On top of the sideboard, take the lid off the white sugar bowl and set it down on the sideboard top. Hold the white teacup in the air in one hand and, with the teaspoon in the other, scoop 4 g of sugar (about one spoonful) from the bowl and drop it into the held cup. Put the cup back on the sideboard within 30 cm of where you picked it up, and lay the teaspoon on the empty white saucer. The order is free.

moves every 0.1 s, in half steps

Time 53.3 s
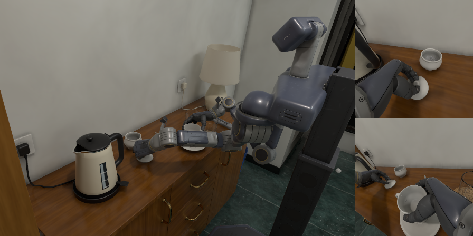C528 R533657520461565435414500552077t515502625i521593625m504593626r488590622l472591609e619664489 L477670486503585553600499495015t514471625i524441626m506442625r490457556l478458551e573643480

Lt501502500i500497500m500497500
Lt500503500i500496500m500496500
Lt500504500i500493500m500494500r500501502l500501501
Lt500502500m500495500r500504504l501503503
Lt500498499i500497499r500501505l500501504
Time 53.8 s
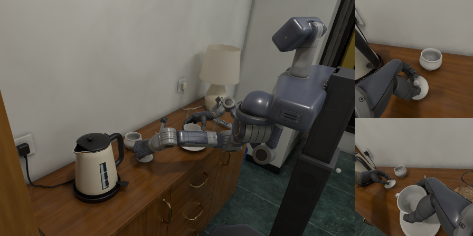C528 R533657520461565435414500552077t515502625i521593625m504593626r488590622l472591609e619664489 L477670486503585553600499495026t514475625i524434626m506435625r490460559l478460553e573643480

Lr500501503l500501503
Lt500498500m500499500r500500502l500499504
L502488504502504501500r500499504l501501504
L505472512500510503500r500499504l501501504
L512468526495522506500r500500502
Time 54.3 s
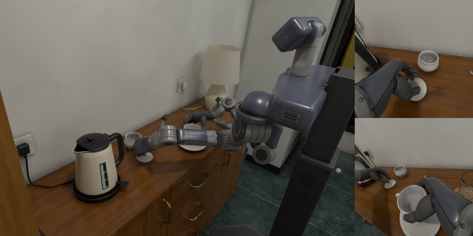C528 R533657520461565435414500552077t515502625i521593625m504593626r488590622l472591609e619664489 L478668487504585553600500492024t515473625i524434625m506434625r490459564l479461559e572643480

L520476545494536511500r500501501
Rt502511501i500488501 L525486557493548512500r500501501
L526492563493554512500e483504496
L528496567493556512500r500500501e483500499
L529496568491556514500e481500498
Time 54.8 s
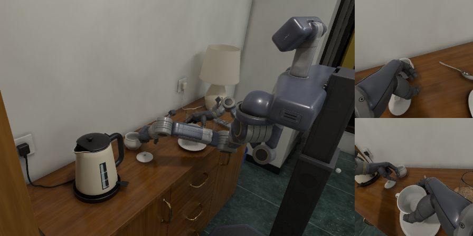C528 R533657520461565435414501552077t515501625i521593625m504593626r488590622l472591609e619664489 L485664505517590539582509444024t515473625i524434625m506434625r490460566l479461560e569644479

L529496568493556515500e479500501
L529494568493556515500e478494505
L529494568491554514500e475488508
L529494568491554514500e474486510
L531496567493556515500e473482511
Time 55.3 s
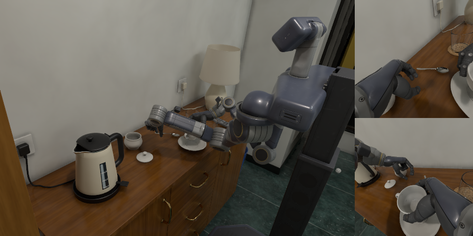C528 R533657520461565435414500552077t515501625i521593625m504593626r488590622l472591609e619664489 L492664522521595522545511411024t515473625i524434625m506434625r490460566l479461560e563643480

L531494567494556513500
L531494567493554512500
L531496567491554514500
L528504557494546513500
L522518542495536509500
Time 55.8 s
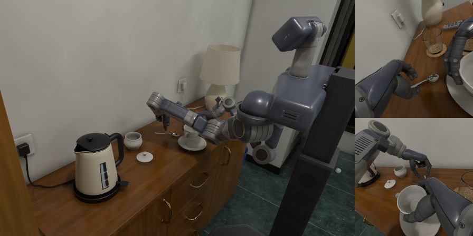C528 R533657521461565435414501552077t515501625i521593625m504593626r488590622l472591609e619664489 L501664541515599504490506401024t515473625i524434625m506434625r490460566l479461560e555636484

L514524527498524506500
L505522512500510503500
L503516503
hold
hold
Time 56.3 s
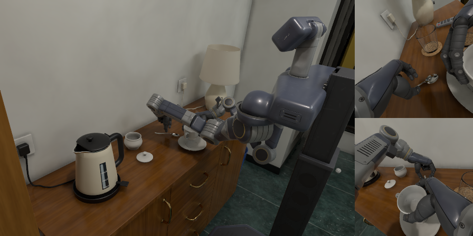C528 R533657520461565435414500552077t515501625i521593625m504593626r488590622l472591609e619664489 L502669543513599502482504402024t515473625i524434625m506434625r490460566l479461560e553635483

hold
hold
L501514498t501498499m500501500
L503528497500502500500t501493498i500502500m500503499r500500499l500500499
L503528497t500498500i500499500m500501500r500501500l501500500
L503522497t500495499i500501499m500502499r500500499l500500499
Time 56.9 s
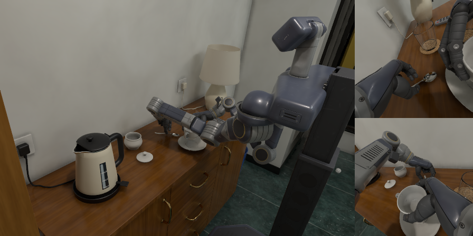C528 R533657520461565435414500552077t515501625i521593625m504593626r488590622l472591609e619664489 L502673543513599502481504402019t515469623i524435625m506436625r490460565l479461559e553637482

L503516497t501491498i499504499m500504499r500500497l500500498
L501512498t501488497i499506499m500505498l501500497
L501506498t500505501i500499501m500499501r500500502l500500501
L501502498t499505502m500499501r500500503l500500502
Lt499509502i501499501m500497501r500500502
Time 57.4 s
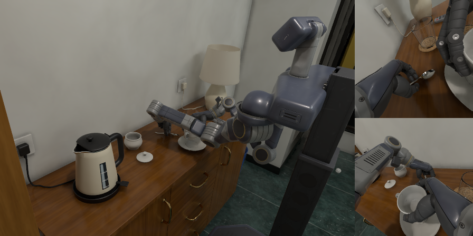C528 R533657520461565435414500552077t515501625i521593625m504593626r488590622l472591609e619664489 L502677543513599502481505402013t516465623i523436625m506439624r490460565l479461559e553638481

Lm500497502r500500501
Lt499506501i500501500
hold
Lt500499501i500504500m500502501
L501500498t500497500m500504500
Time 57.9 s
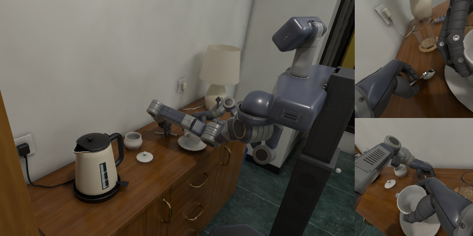C528 R534657520461565435414500552077t515501625i521593625m504593626r488590622l472591609e619664489 L502676543513599502481505402015t515469624i524439625m506439625r490460566l479461559e553638481

L501500498t500496500i500505500m500505500e503494505
L501500498t500495500i500505500m500505500
L501500498499500502500i500505500m500505500
L503500497t500496500i500505500m500505500
L503500497t500496500i500505500m500505500
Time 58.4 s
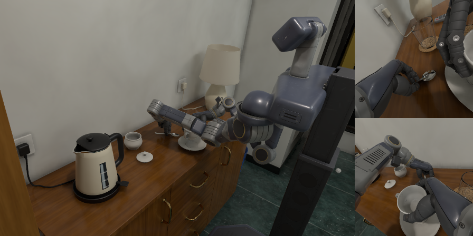C528 R533657520461565435414500552077t515501625i521593625m504593626r488590622l472591609e619664489 L502676543512599502481504402004t515464625i524445626m506445626r490460566l479461559e554637482

Lt500497499i499501499m500501499
Lt501493497i499502498m500502498r500500498l500500499
Lt501491497i499502498r500500497l501500497
Li499504499m499503499r500500497
Rt500512501i500490501 Lm499504499r500500497l501499497
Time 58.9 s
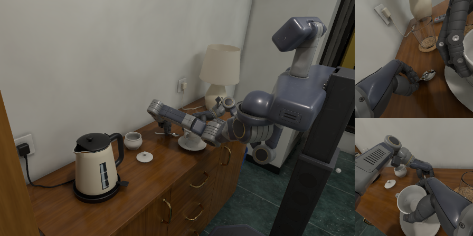C528 R533657520461565435414500552077t515501625i521593625m504593626r488590622l472591609e619664489 L502676543513599502481504402002t515462624i524445625m506445625r490460563l479461557e554638482

Lr500500497
Lr500500497l500500498
Lr500500497l500500498
hold
hold
Rt503512501i499489501m500499500 L501488498r500499498l500499498
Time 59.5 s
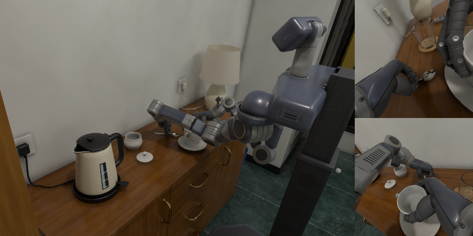C528 R533657520461565435414500552077t514501625i521593625m504593626r488590622l472591609e619664489 L502676543513599502481504402002t515463624i523446625m506446625r491460559l479460553e554637482

L501476498
L501464498
L501460498t500493498r499499499l500499499
L501466498
L501478498
